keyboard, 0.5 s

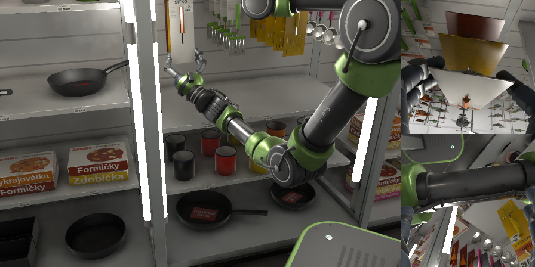R 350 49 1061, 0 100 0, -87 0 49, 126, tips 0 -75 146, 12 74 147, -12 74 147. L -59 323 1204, -18 -56 81, -97 -2 -23, 63, tips 0 42 145, 12 -35 146, -12 -42 147. Camera 1108, 0 45 89, 100 1 0

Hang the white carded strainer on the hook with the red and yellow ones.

L> z13 thumb 0 29 4 index 0 -30 4 middle 0 -28 3
